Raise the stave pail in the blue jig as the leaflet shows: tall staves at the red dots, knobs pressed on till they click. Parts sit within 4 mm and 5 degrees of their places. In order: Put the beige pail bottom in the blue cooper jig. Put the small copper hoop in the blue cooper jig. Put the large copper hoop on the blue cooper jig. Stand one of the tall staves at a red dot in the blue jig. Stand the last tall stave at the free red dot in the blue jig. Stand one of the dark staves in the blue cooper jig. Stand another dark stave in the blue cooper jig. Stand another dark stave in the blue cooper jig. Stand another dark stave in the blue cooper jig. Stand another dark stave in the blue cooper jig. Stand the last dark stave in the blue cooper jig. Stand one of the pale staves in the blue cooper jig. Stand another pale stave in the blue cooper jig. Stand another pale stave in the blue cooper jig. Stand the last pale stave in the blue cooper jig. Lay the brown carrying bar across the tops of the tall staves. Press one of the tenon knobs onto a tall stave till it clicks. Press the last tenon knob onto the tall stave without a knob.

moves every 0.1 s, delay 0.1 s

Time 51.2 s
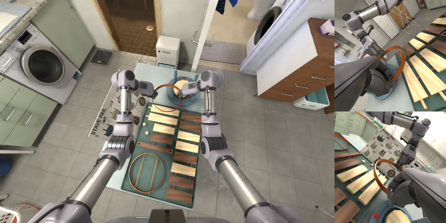C568 R528665339489599501401489507000t516553619i522564625m505564625r488543556l472540551e551629264 L475666343512598513401511508000t516448619i522437625m505436625r488457555l472460550e453628267 E500569

B556504455
B551504460
B543504466
B536504471
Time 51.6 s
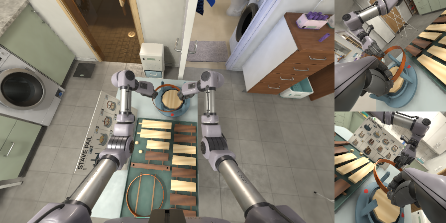C568 R528665339489599501401489507000t516553619i522564625m505564625r488543556l472540551e551629263 L475665343512598513401511508000t516448619i522437625m505436625r488457555l472460550e452628266 E500569

B527503478
B520502484
B511501491
hold
